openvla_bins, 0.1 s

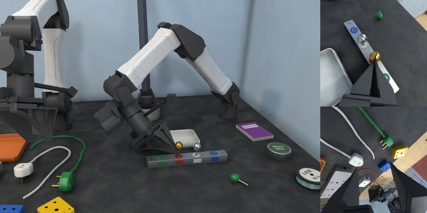R -290 74 675, 5 100 -7, 84 -8 -54, 75. L 41 118 770, 61 79 -6, -53 35 -77, 3. Camera 439, 1 -93 -38

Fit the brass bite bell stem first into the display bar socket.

128 128 128 128 128 128 255 128 130 129 128 128 128 0
